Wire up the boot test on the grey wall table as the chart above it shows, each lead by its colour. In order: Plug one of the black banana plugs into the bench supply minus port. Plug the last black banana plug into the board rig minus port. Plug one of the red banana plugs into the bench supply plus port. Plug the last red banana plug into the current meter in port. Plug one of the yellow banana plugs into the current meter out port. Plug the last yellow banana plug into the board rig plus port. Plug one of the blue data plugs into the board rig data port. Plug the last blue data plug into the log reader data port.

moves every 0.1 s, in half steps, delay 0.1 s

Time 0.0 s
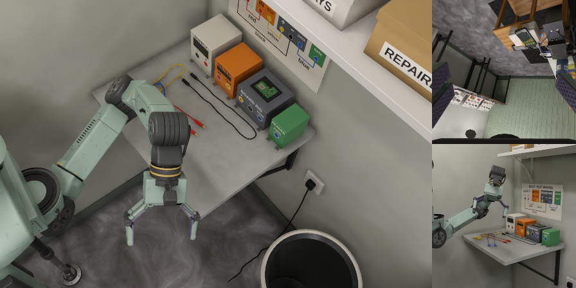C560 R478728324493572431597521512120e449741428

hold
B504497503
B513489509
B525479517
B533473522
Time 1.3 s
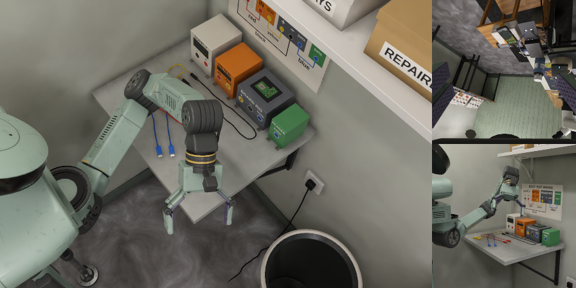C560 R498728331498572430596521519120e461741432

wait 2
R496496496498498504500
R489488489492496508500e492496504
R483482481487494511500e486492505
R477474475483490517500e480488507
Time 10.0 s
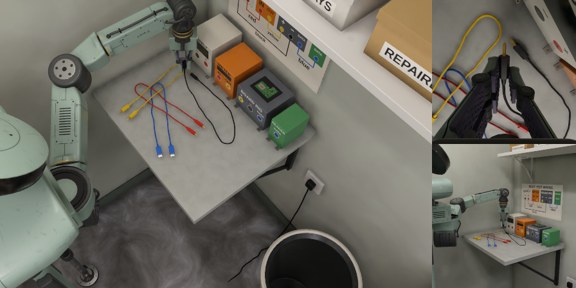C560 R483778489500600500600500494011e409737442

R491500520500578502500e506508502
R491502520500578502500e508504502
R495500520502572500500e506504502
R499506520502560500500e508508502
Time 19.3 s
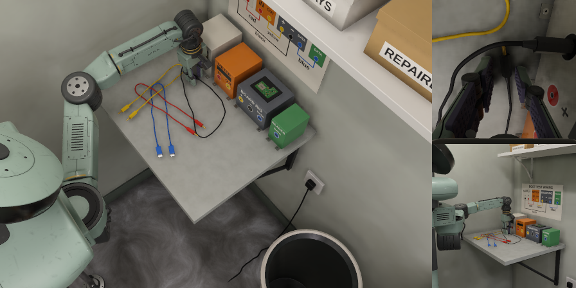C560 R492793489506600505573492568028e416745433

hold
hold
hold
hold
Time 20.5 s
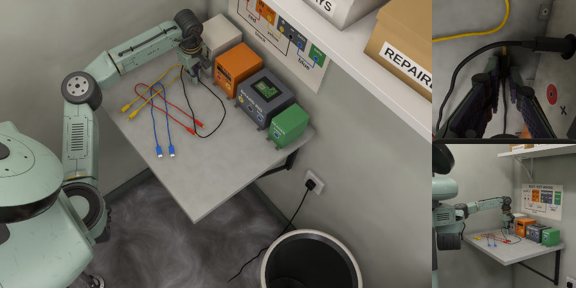C560 R492793489506600505573492568011e416744433

R511440483500516502500
R522446467502530504500e514468493
R533462450502550504500e514474495
R542478434502564506500
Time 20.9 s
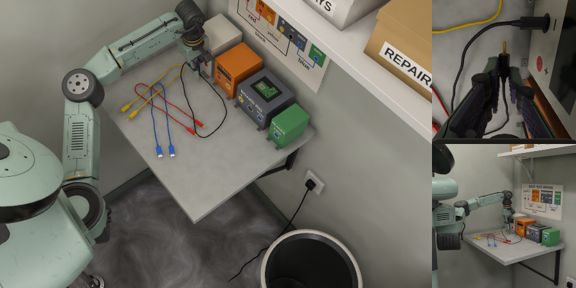C560 R494781486506600505580492559011e419739432

R551492423502574506500
R553498421500576506500
R551500421498578506500e526500501
R551500423498576506500e528498500
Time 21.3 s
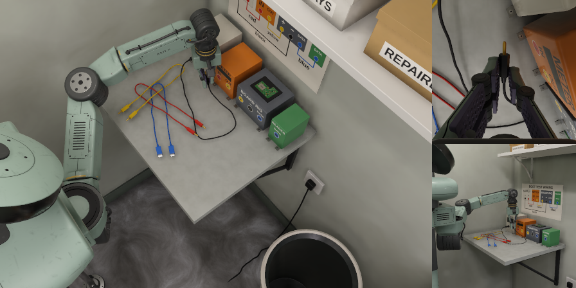C560 R504778471504600504599496513011e422738432

R551500421500578504500e530498500
R551502421500576504500
R548500425498574504500
R550500427498572504500
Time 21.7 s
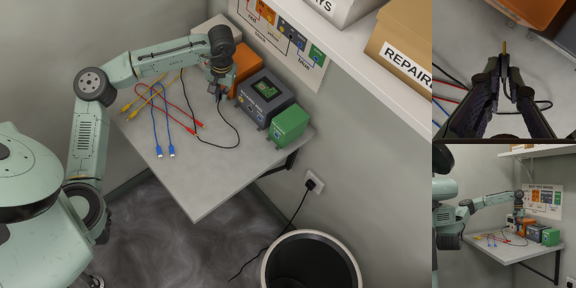C560 R514778455502600502591499459011e428738432

R541506444498558504500
R534514462498542502500e530508500
R525520483498524500500e520504499
R520524499e514508501
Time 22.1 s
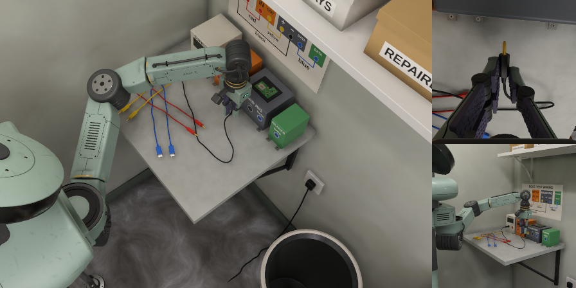C560 R523779443500600500566500425011e436740432

R512520507500502500500
R508514506
hold
hold
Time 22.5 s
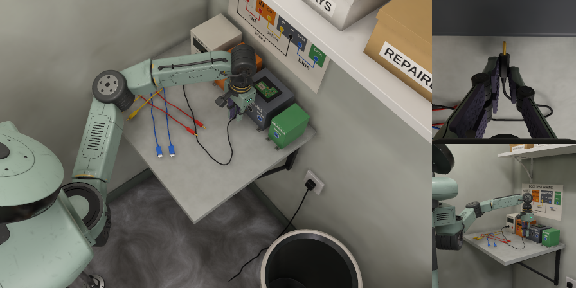C560 R526783443499600499562500422011e439742432

R500500500
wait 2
R506500502
R512498507
R514498507
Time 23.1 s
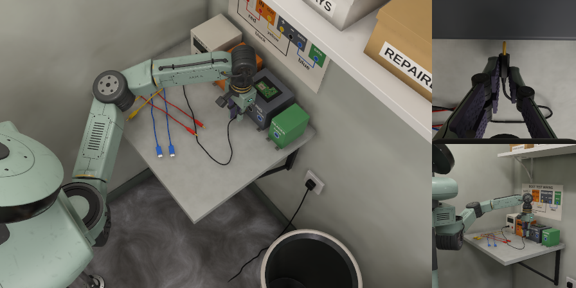C560 R526783443500600500563500422011e439742432

R510500507
R508500506
R510500507
R512500509
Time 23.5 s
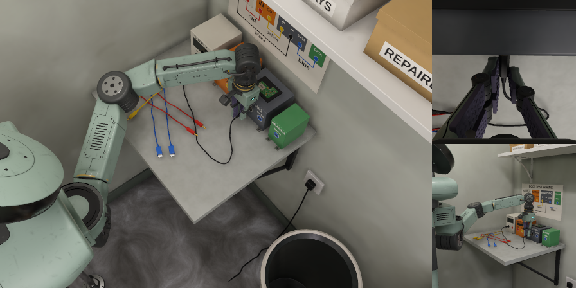C560 R529783445500600500563500422011e442742432

R511500511
R513500513
R513500513
R513500511502498498500
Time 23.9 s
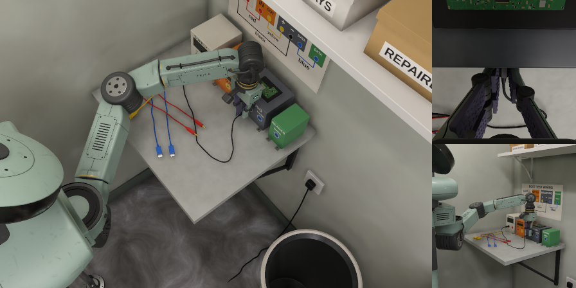C560 R531783446499600499562500422011e445742431

R513502511
R510500509
R506500506
R502500502
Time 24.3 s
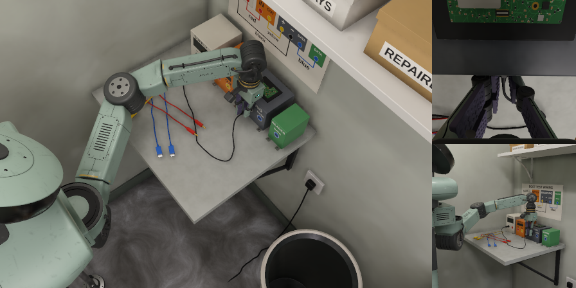C560 R532783447499600499563500422011e447742431

R496500500
R496500498
R496500498
hold
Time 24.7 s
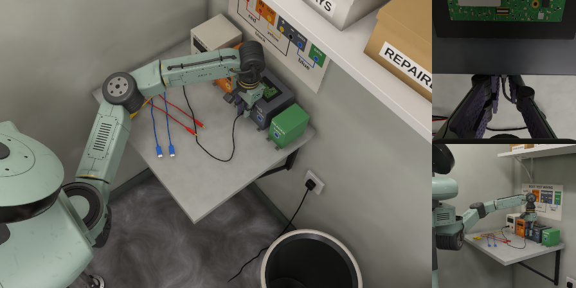C560 R532783447500600500563500422011e445742431

hold
R496500500498500502517
hold
hold
hold
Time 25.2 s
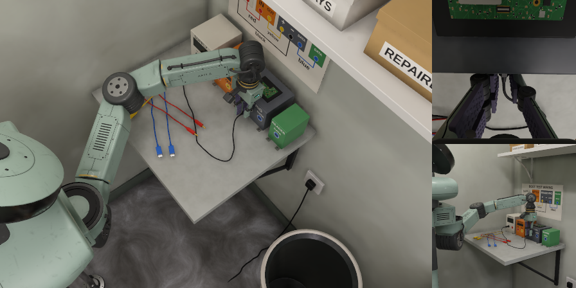C560 R531783447499600499563500422016e445742431

hold
hold
R500496498
R498488498
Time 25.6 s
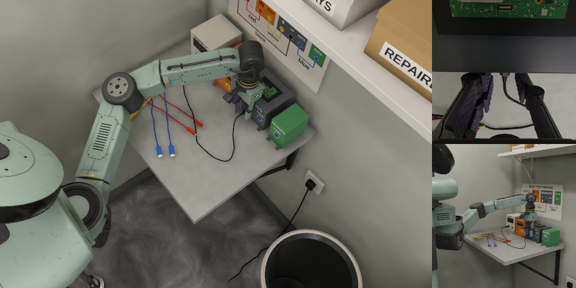C560 R531783447499600499563500422028e445742431

R492474494
R483460487e482474495
R473460480502506498500
R465468478506516496500
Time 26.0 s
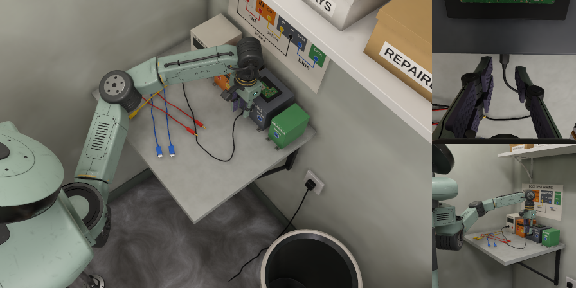C560 R530778445499600499563500422028e444740431

R457484480512532493500
R451494481519548491500
R443498481523562491500e410504505
R439498478528570494500
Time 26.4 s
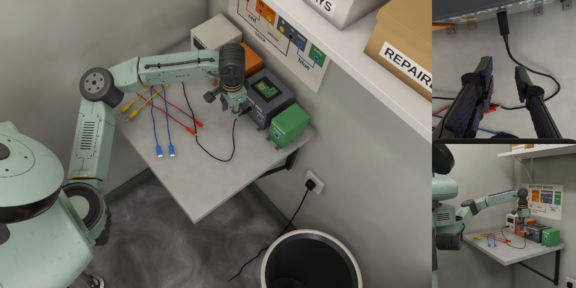C560 R520774440507599510540506409028e431738432

R437500478532570496500
R437500478534568498500
R437504478536568502500e407514487
R435506478538568506500
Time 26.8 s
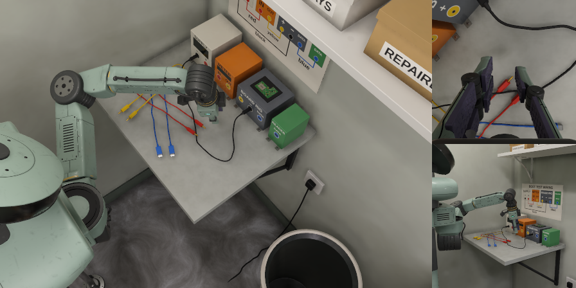C560 R507774436519594527493529404028e412741432

R439514478540564508500
R443518481538558508500
R455520483532546508500
R471514490522530507500
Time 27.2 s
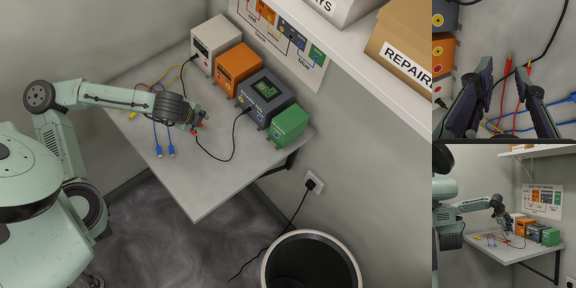C560 R494777432530586542453551428028e393746427

R484510495512516505500
hold
R498502500500502502500
Re500492498
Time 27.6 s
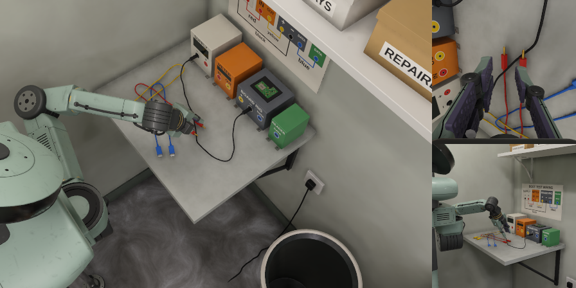C560 R491778431532583545445556438028e386749425

hold
hold
hold
R504502504494500504493
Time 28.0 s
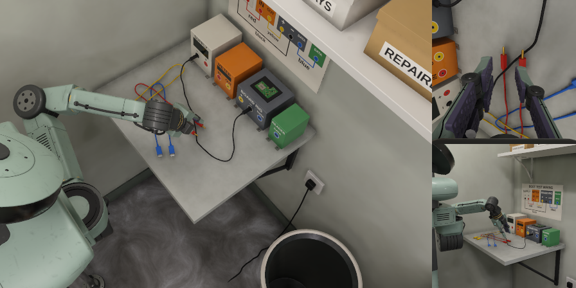C560 R491778431532583545444555438028e386748425

R509504511483500511500
R521510521469498520500
R528514528458498530500
R532516532452500533500
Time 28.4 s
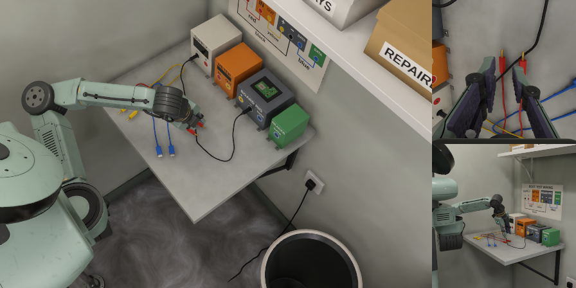C560 R494780434523592532440539430021e392747427

R530516530452500533500e591474521
R523524523464500526500e566464508
R513530515479500517500e542482504
R506542506492500508500e516508505
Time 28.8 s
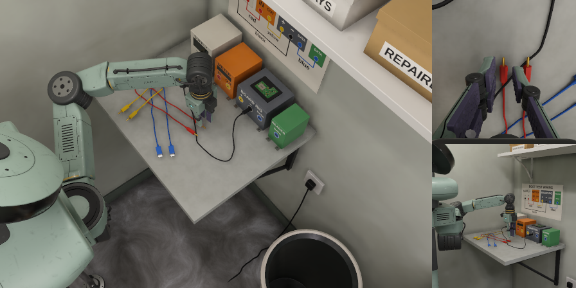C560 R500784439502600502435503424021e409742432

R502548504
R496542506
R487526509
R477510517
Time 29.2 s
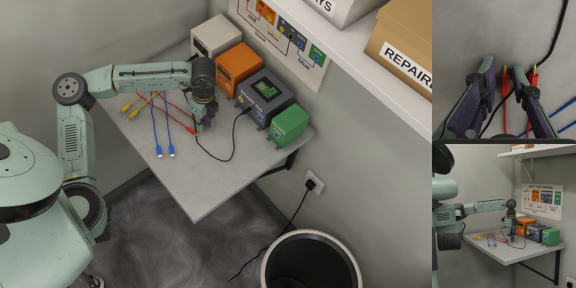C560 R499793441500600500435500424021e411745433

R471504522
R473502522
R483502515
R492502508
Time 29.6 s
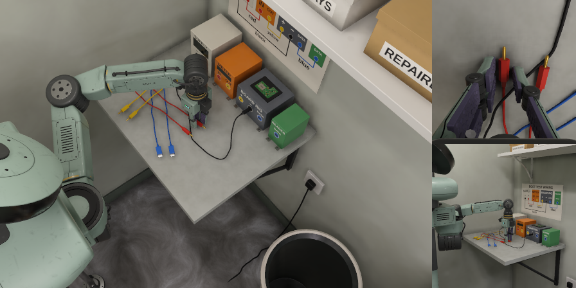C560 R494794444500600500435500424021e406747432

R496502504500500500479
hold
hold
hold
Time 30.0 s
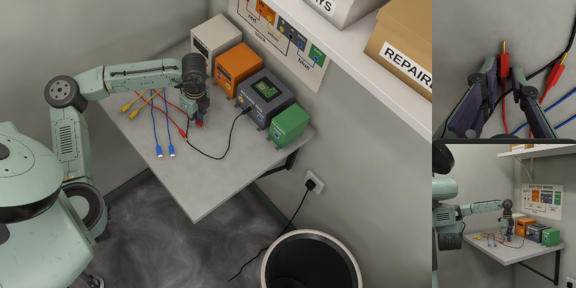C560 R493794445500600500435500424014e405747432

hold
hold
hold
hold
